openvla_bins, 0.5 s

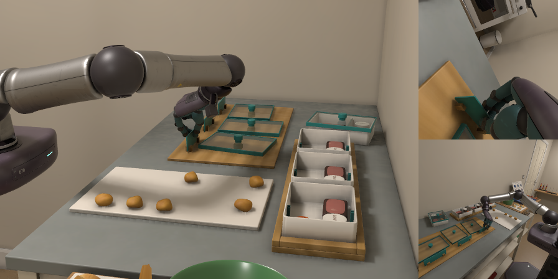R -45 -17 1493, 11 69 72, -98 -6 20, 0, tips 15 40 124, 23 54 125, 6 54 125, -10 40 62, -21 39 56. Base. Camera 1322, 0 -96 -30

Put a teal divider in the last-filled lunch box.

146 115 87 129 156 137 0 128 128 128 128 128 128 128 128 128 128 129 125 127 128 126 128 128 128
